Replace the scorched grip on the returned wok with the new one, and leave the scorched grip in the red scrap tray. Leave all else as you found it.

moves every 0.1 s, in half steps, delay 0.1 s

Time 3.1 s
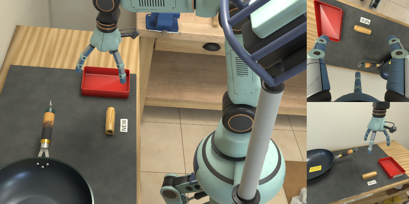C545 R488708486499600500479500402142t500418647i571541647m429541647e575638473

hold
B501498502
B502493506
B504486511
B507479515
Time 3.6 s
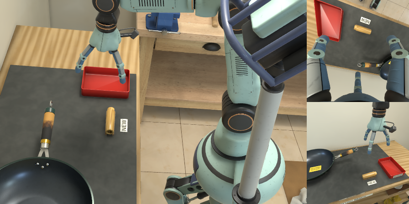C545 R488708486499600500480500402142t500418647i571541647m429541647e575638475

B509473520
B510469523
B511467526
B512467526
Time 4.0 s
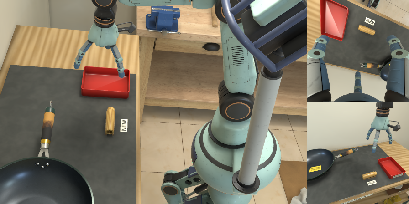C545 R485708492499600500486500401142t500418647i571541647m429541647e573638485

B511468525
B510470523
B508475519
B506481515
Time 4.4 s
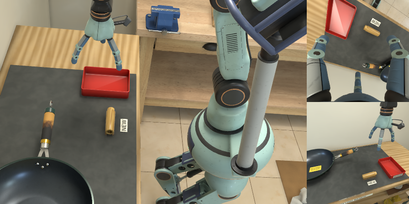C545 R482709499499600500493500400142t500418647i571541647m429541647e570638498

B504487511
B502494506
hold
hold
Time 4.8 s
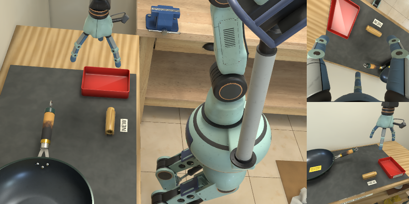C545 R481709501499600500496500400142t500418647i571541647m429541647e568638503

R496504498498512500500t500508500i493496500m507496500 B500500500
R490508499492526499500t500512500i490494500m510494500
R480514498486546497500t500511500i490494500m510494500
R472520496483566493500t500509499i491495499m509495499
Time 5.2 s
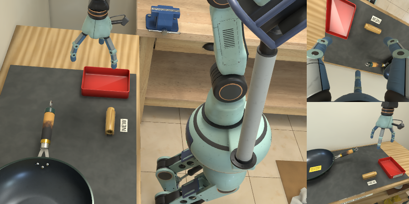C545 R480710500500600496482496402129t500427647i563536647m437536647e567638503

R466526495481582488500t500506500i491495500m509495500
R462530495477594486500t500505500i490495500m510495500
R460530495475596482500t500505500i490494500m510494500
R460532495474598476500t500507500i490494500m510494500
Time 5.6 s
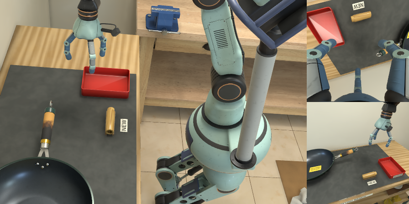C545 R472715498501598480427487433108t500435647i552530647m448530647e559642505

R458532495476596470500t500508500i490494500m510494500
R460532495477594466500t500508500i490494500m510494500
R460532495475594462500t500508500i490494500m510494500
R460532495475592458500t500508500i490494500m510494500
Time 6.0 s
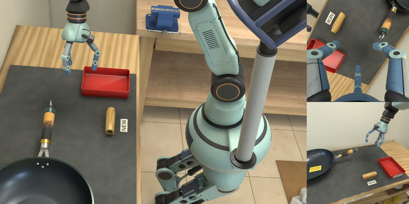C545 R463722497502592461400503500084t500444647i541523647m459523647e548647508

R462532495478588452500t500509500i489494500m511494500
R460532493476586448500t500510500i489494500m511494500
R460532493477584444500t500512500i489494500m511494500
R460532495477580440500t500512500i495497500m505497500
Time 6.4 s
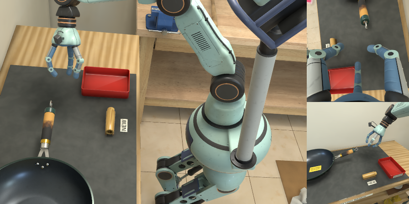C545 R455729495503582443429542556058t500455647i529517647m471517647e537655513

R464530493477576436500t500512500i495497500m505497500
R467530491478576432500t500513500
R475524488478572428500t500504499i493496498m507496498
R485520485478568426500t500516494i478487489m522487489
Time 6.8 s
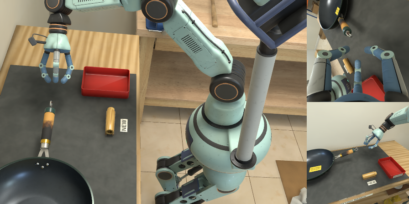C545 R447735493503569428496572569039t500471647i523513647m477513647e527665517

R492516481477564420500t500505498i494496497m506496497
R498512482477558418500t500515495i486492493m514492493
R500510480477554416500t500496503i512507505m488507505
R502510480479552414500i511507505m489507505
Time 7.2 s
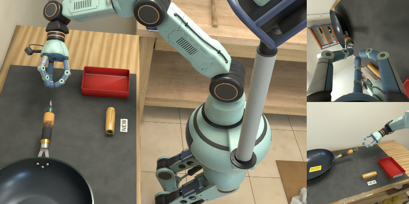C545 R446738488504553415566562542010t500482643i509505641m491505641e522672520

R502510478479546410500
R500510478478542408500
R500510480479534416500
R501508484484526428500
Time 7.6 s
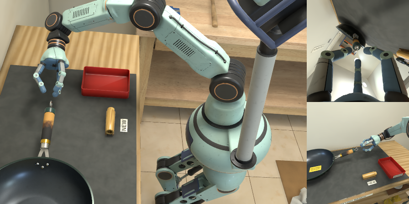C545 R446740483504536407599508507033t500475646i521513646m479513646e519677521

R501506488488518447500
R500504494493510467500
R500502498495506484500
hold
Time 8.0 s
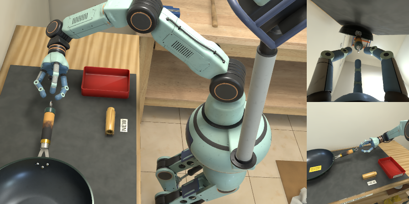C545 R446740481503527404596473496034t500475646i522513646m478513646e517680521

hold
R502500494500498504500
R507500491500498506500
R509500485501498510500
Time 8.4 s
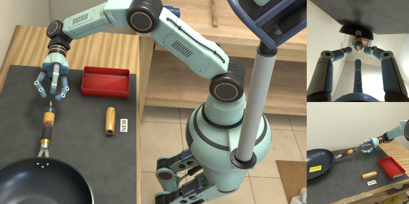C545 R447740480503526403597474496034t500475646i522513646m478513646e517680521

R510502479501496516500
R506504470498494520500
R505506466498494520500
R502506470500494520500
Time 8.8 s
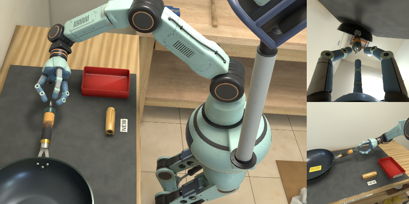C545 R448741475503526403599486499034t500475646i522513646m478513646e518678519

R502506476501496516500t500504500i496497500m504497500
R501506482499496512500
R501504488499498508500t500504500
Rt500504500i496498500m504498500
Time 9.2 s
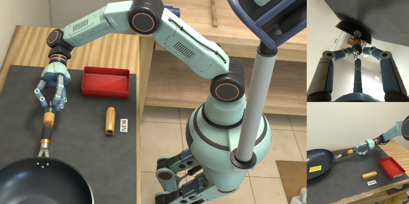C545 R449742470503526404600497503027t500478646i519511647m481511647e518677517

Rt500504500i496498500m504498500
R500500500t500504500i496498500m504498500
Rt500504500i496497500m504498500
Rt500504500i496497500m504498500
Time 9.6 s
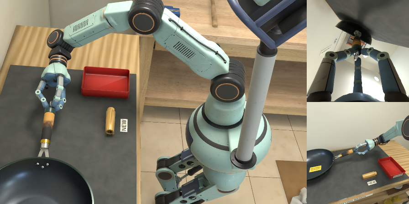C545 R449742470503526404600498502018t500483646i515509647m485508647e518677516

Rt500504500i496497500m504498500
Rt500504500i495498500m504497500
Rt500504500i495498500m504497500
R500500500500500502500t500504500i495498500m505497500
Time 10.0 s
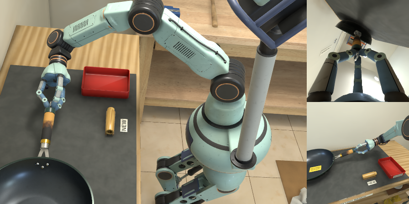C545 R449742470503526404600498502008t500487646i510506647m489506647e518677516

R500500500501498510500t500499500i495497500m501500500
R500500500500494520500t500501500i499499499m502499499
R500502500499490534500t500511494i488492491m512492491
R498502500498486548500t500521488i477485481m524486482
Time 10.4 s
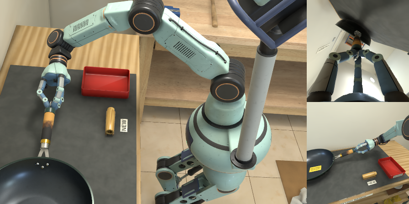C545 R449742470503527404599509505004t500488647i507505647m492505647e518677516

R498502500497484558500t500517491i480487485m520488486
R500502500497482566500t500517490i480487485m518490487
R500502500497478582500t500518490i480487484m518490487
R498502500498474598500t500519489i479487483m519490486
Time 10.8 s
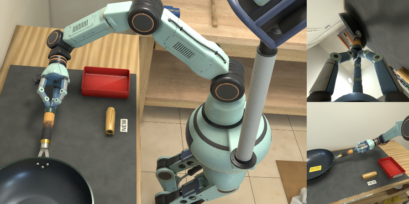C545 R448743470503526403583553517000t500489646i506504646m496502644e518678516

R498502500497472606500t500519488i478486482m520489485
R498502500497470610500t500520488i477486481m521489484
R498500500497470610500t500521487i476485480m522488483
R496500500497470610500t500522486i475485479m522488482
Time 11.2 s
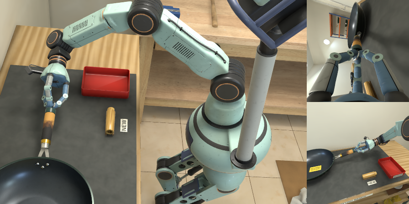C545 R448743470503526404516595526000t500489646i505504646m496502644e517678516

R496500500497472608500i475484478m523487481
R498500500497472608500t500523485i474484477m524487480
R498500500497470610500t500524484i473484476m525487478
R498498500497470608500t500525484i472483475m526486478
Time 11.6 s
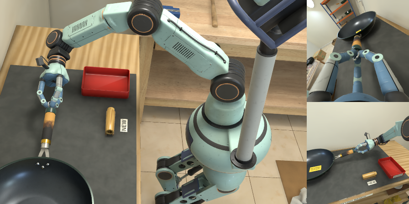C545 R447743470502526403437576519000t500489646i505504645m496502644e517678516

R498498498497472608500t500525483i472483474m526486477
R498498498497472608500
R498498498497470610500
R498498498497470608500
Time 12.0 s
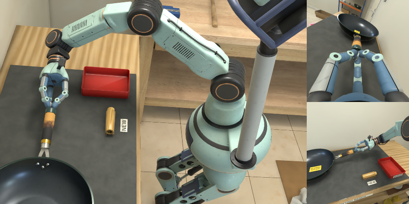C545 R447742470503526403400506499000t500489646i505504645m496502644e517679516

R500498498495472610500
R502498498495472610500
R502498498497472608500
R502498498497472608500
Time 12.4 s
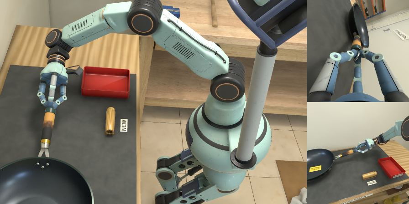C545 R447742470503526403430431480000t500489646i505504645m496502644e517678516

R502498498497472608500
R502500498497470608500
R502500500497470610500
R502502502495472604500i472483475
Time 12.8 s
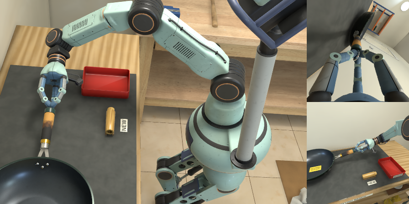C545 R448741470503527404507404474000t500489646i505504645m496502644e518678516

R502500502497478582500t500512492i482488484m517491486
R502500504497484558500t500495499i501499496m498502497
R501500506497492532500t500482503i515508501m484510502
R499500508t500480504i517508502m483511503
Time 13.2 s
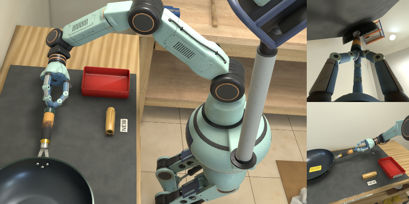C545 R448741470503526404560422481000t500492643i506504644m494502643e518677516

Rt500485503i515508503
hold
hold
hold
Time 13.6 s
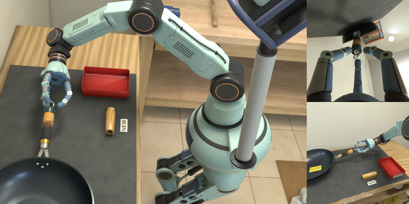C545 R448741471503526403561423481034t500474647i522513647m479513647e518678517

R500500500502506472500
R500500500503516440500
R500502500503524414500
R500502500503528396500
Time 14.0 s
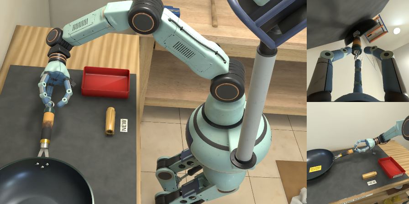C545 R448741471503526404534409476035t500474646i522513647m478513647e518678517

R498502500503528388500
R498500500504530384500
R500500500504530384500
R500500500503530388500
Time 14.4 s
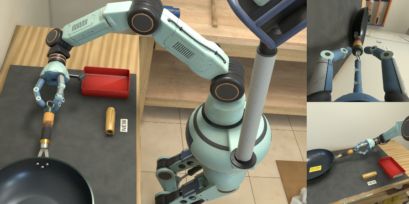C545 R448742471503526403451416476035t500474646i522513647m478513647e518678517

R500502500503530386500
R500500500503530386500
R500500500504530384500
R500500500505530388500
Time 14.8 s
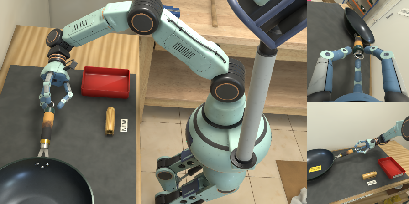C545 R448742471503525403401485493035t500474646i522513647m478513647e517678517

R500500500505530386500
R500500500503530386500
R500500500503530388500
R500500502503532386500
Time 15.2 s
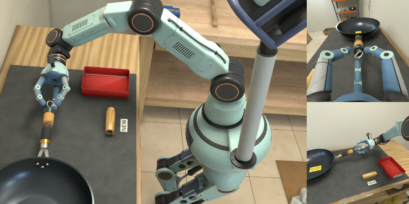C545 R448742471503526403424564514035t500474646i522513647m478513647e518678517

R500500500503532386500
R500500500503530386500
R498500498503530388500
R498502498505530386500
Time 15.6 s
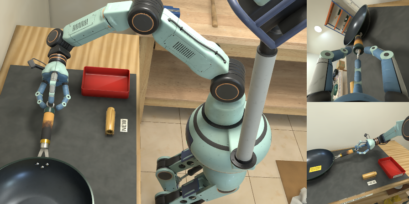C545 R448742471503526403503597526035t500474646i522513647m478513647e518678517

R500502498505530386500
R500502498504532384500t500505500i496497500m505497500
R498502498503532386500
R498502498503528392500i496497500
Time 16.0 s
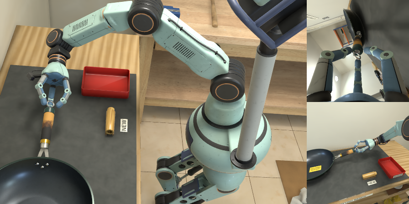C545 R448742470502526404579558518032t500476646i521512647m480512647e518678517

R500502498503524410500t500505500i495497500m505497500
R500502498503518434500t500505500i495498500m505497500
R500502498501510464500i495498500m505497500
Rt500505500i495497500m505497500
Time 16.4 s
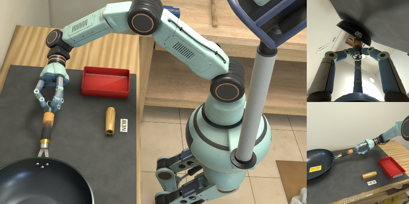C545 R447743470503527404600503504019t500482646i516509647m485509647e517678516

R500500500500500498500t500505500i495497500m505497500
Rt500505500i495497500m505497500
Rt500505500i495497499m505497499
R500500500500498506500t500499500i495497500m506496499
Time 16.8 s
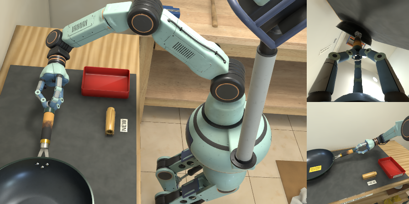C545 R447743470503527404600501503009t500487647i511506647m490506648e517678516

R498500498500492530500t500504498i495497497m506496496
R498500498499484558500t500512493i485492490m516491489
R498498498497478584500t500520489i478488483m525486481
R498498498495472604500t500521487i475488481m528484478
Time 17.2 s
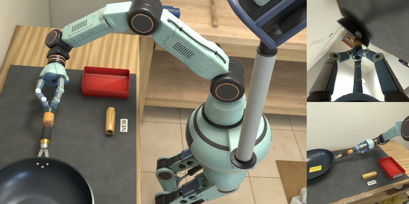C545 R447743470503527404595531511003t500489646i506501644m490506647e517678516

R498498498497470614500i479491484
R498496498496470616500t500518489
R500496498496470616500
R502496498497470614500
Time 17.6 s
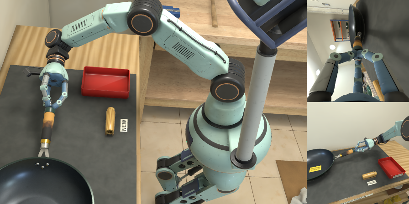C545 R447742470503526404536590526001t500491645i505500644m490507647e517679516

R502496498497470614500
R502496498497470614500
R502498498495470614500
R504498498495468614500
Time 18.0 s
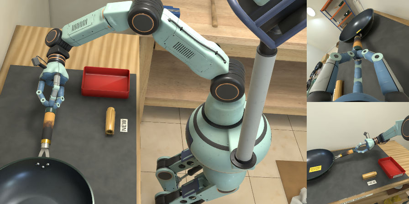C545 R447742470503527404451584522001t500492645i505501644m490507648e518678516

R504500498494468616500
R504500500494470616500
R504502500494470616500
R502502500496468616500
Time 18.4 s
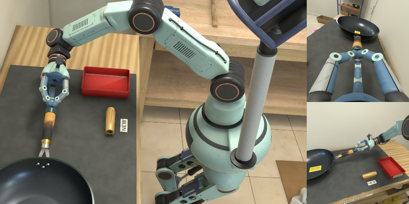C545 R448741470502527404401516502001t500492645i505501643m490506648e518677516

R502502500497468614500
R502502500496468616500
R502504500496468616500
R502504500497468612500
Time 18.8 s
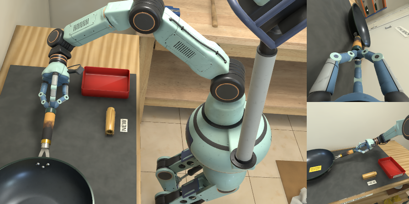C545 R448742470502527404426436480000t500492645i505501643m490506648e518677516

R500504500497468612500
R500504500497466614500
R498504500497466614500
R498504502497468612500t500516490
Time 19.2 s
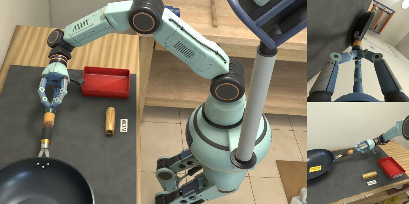C545 R448742470503526404505404474000t500492645i505501643m490506648e518677516

R498502502499476588500t500509494i488495491m519488485
R498500504499482562500t500494499i504504499m502498495
R500498506499490532500t500484502i516511503m490506499
Rt500484502i517512504m488507499
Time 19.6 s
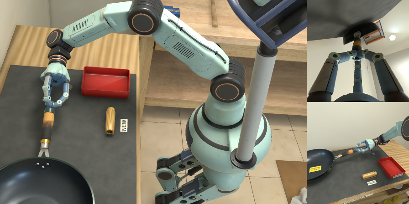C545 R448743470503526404561423481003t500489644i506501642m489506646e518678517

R500498504m486509502
Rm493504501
R500500500
hold
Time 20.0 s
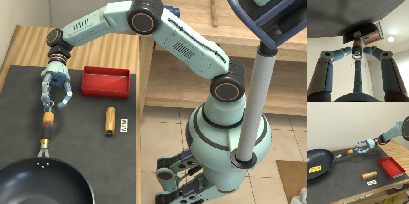C545 R448743471503526404562424481035t500475646i522512647m477513647e518678517

R500500500500502496500
R500500500500508472500m501500500
R498498500503516444500
R498498500503522416500
R498498498503528396500
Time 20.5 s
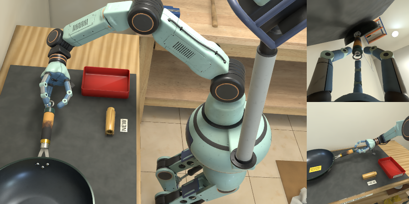C545 R448742471503527404543413477035t500474646i522512647m478513647e518678517

R498500498503530388500
R498498500503530386500
R498498500503530386500
R498498500505530388500
